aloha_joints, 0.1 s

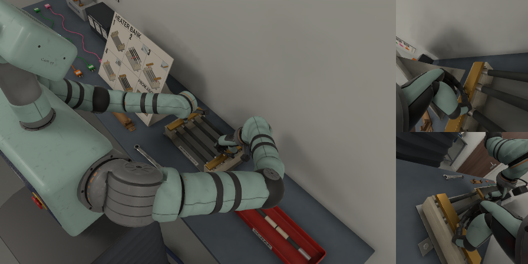R joints 56 44 -74 74 130 -65 -61, 454 -138 58, 0 0 -100, -20 98 0, 4, tips 14 26 90, 15 49 91, 5 37 61. L joints 42 10 -50 77 50 -132 151, 483 88 59, 0 1 -100, -60 -80 -1, 3, tips 15 -27 90, 15 -49 91, 5 -37 60. Torso joints 391. Base. Camera -108 -540 1011, 46 44 -77, 67 -74 -1
[0.732, 0.180, -0.869, 1.343, 0.874, -2.309, 2.640, 0.04, 0.015, -0.027, 0.090, 0.015, -0.049, 0.091, 0.005, -0.037, 0.060, 0.981, 0.760, -1.288, 1.285, 2.267, -1.130, -1.063, 0.05, 0.014, 0.026, 0.090, 0.015, 0.049, 0.091, 0.005, 0.037, 0.061, 0.391, 0.000, 0.000, 0.000]

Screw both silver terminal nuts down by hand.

[0.747, 0.304, -0.980, 1.464, 0.848, -2.103, 2.413, 0.00, 0.015, -0.029, 0.089, 0.016, -0.046, 0.089, 0.005, -0.037, 0.057, 0.983, 0.840, -1.355, 1.425, 2.113, -0.857, -0.830, 0.00, 0.015, 0.034, 0.086, 0.016, 0.041, 0.087, 0.005, 0.037, 0.058, 0.392, 0.000, 0.000, 0.000]
